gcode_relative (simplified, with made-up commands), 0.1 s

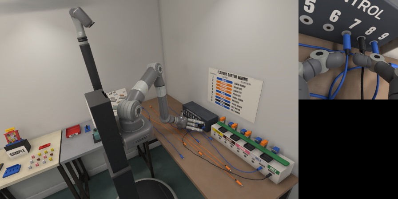R 599 41 36, 82 -34 -46, -10 -88 47, 12, tips 0 -19 158, 30 112 167, 0 17 160, -30 115 165. Base. Camera -148 -779 882, 36 82 -45, 88 -46 -14

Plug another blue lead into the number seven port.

G91 G1 X0.4 Y-0.4 Z-0.2 A0.0 B0.3 C0.1 S12.4
M100 (index) 0.0 0.2 -1.2
M100 (ring) 0.0 2.9 -2.3
